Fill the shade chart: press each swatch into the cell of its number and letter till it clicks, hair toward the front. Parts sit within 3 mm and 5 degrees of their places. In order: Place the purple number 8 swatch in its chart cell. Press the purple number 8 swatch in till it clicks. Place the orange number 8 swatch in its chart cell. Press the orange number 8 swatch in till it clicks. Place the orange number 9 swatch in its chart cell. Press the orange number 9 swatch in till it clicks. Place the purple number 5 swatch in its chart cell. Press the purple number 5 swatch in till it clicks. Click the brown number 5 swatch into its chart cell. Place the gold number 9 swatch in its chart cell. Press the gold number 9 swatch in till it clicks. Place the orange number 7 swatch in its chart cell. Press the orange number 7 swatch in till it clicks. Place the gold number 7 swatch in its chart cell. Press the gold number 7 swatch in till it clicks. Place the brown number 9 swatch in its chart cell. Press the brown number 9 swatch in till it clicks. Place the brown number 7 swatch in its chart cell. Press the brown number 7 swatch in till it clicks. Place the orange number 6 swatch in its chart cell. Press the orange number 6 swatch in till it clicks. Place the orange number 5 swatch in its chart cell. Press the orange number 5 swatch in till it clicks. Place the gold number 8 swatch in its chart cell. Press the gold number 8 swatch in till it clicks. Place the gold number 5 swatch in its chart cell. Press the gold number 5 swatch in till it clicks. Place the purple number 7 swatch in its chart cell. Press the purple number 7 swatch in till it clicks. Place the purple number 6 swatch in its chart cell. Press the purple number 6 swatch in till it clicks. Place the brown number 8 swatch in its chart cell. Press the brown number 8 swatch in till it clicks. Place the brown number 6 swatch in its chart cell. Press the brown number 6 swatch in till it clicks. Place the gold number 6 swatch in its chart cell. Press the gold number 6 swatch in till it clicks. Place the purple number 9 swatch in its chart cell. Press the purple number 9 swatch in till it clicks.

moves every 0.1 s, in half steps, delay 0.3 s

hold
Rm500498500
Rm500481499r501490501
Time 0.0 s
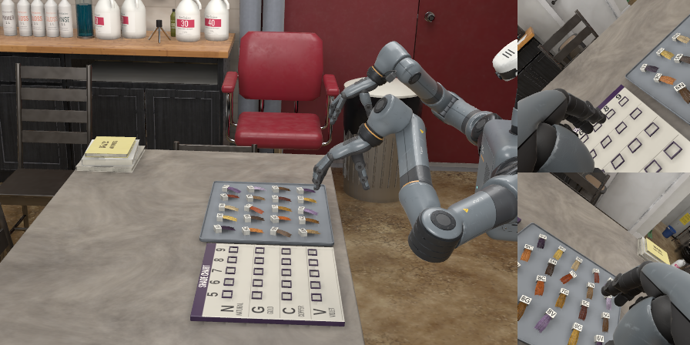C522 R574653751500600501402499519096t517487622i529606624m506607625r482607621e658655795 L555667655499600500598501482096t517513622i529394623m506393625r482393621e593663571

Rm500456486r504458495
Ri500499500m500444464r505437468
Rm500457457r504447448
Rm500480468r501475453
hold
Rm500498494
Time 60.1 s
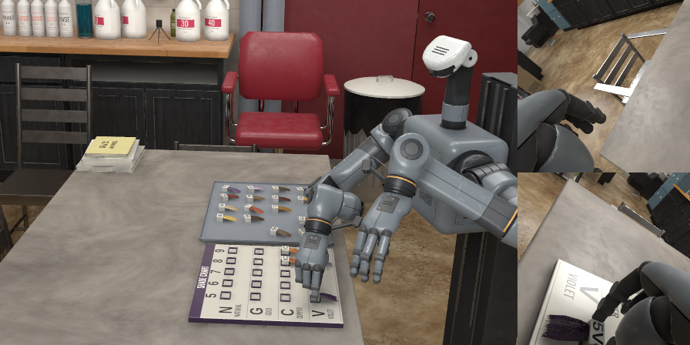C522 R536719611499600496463496407010t516528623i525564625m506545564r486542556e553702721 L558667550499600499555501584096t517513622i529394623m506393625r482393621e651662553

R500496500t500499500i500503500
R500480500t500498500i500503500
R499470497500502500500t501494500i501506500m500500501r500500502
R491478478i501506500m500499505r500499505e474464483
R483494458m500500506r500500506e464446475
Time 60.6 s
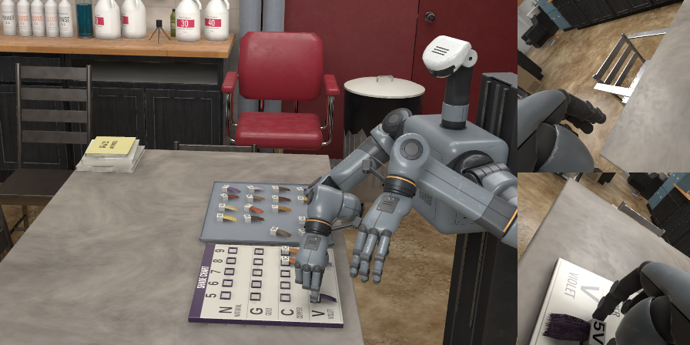C522 R536718611499600496463496407014t516525623i525567625m506545565r487542556e553701720 L558667550499600499555501584096t517513622i529394623m506393625r482393621e651663553

R482506466m500500506r500499506e472456482
R491512484m500500505r500499505e487478493
R497516497500500500500m500499504r500499504e497496501
R497524501e503506503
R497532501
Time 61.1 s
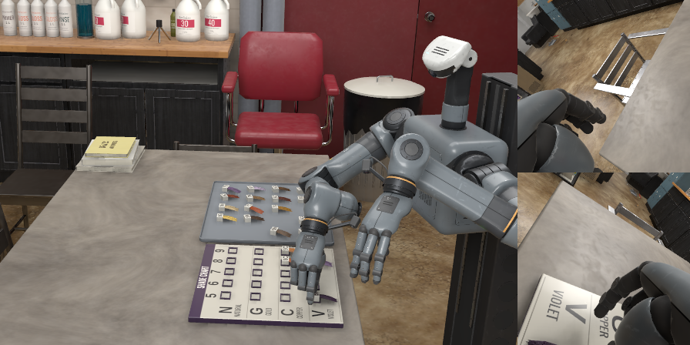C522 R533716604499600497462496408024t517519623i526573625m506544572r487540564e547692716 L558667550499600499555501584096t517513622i529394623m506393625r482393621e651663553

R498540499t500501501m500500501
R497542501
Rt501502501
hold
Rt502501501
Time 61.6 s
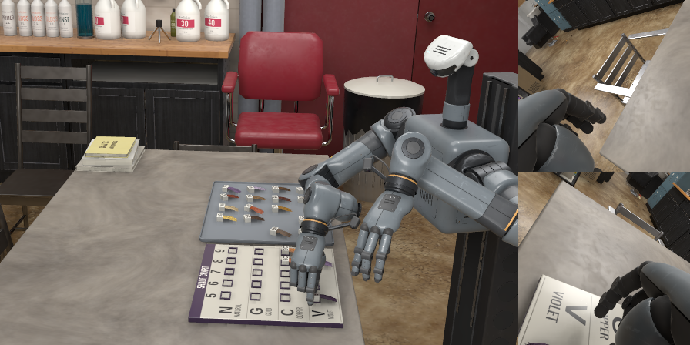C522 R533717604499600497462497407023t515519623i526573625m506543575r487540566e546691715 L559667551499600499555501584096t517513622i529394623m506393625r482393621e651663553

hold
R494542500t503501502
R494544500
R495546502t503502502
R495548502
R495550502
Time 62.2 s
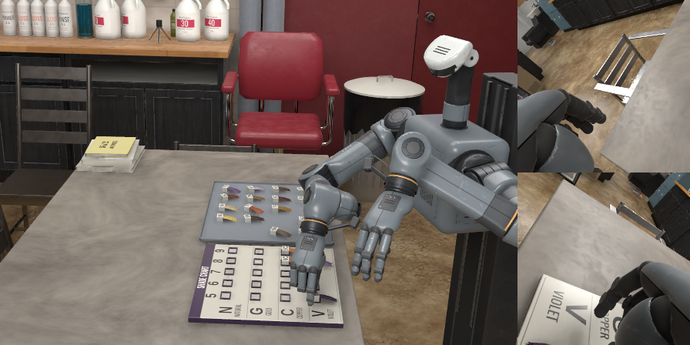C522 R533716604499600498462498407024t516518624i526573625m506543575r487540566e546691715 L559667551499600499555501584096t517513622i529394623m506393625r482393621e651663553

hold
Rt503503500
hold
R495546502
R497532503
R497514501
R497492501t503502500
R501470503t503502500
R506456513t500500499
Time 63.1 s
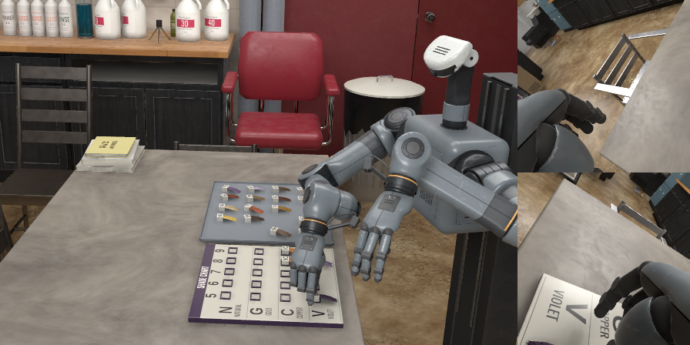C522 R533716604500600499462499407022t517520624i526573625m506543575r487540566e546691715 L558667551499600499555501584096t517513622i529394623m506393625r482393621e651663553

R511460523t498499500
R510470527499494502500t498498500
R509480522500490500500
R507488515500488500500t499499500
R505494510500488500500
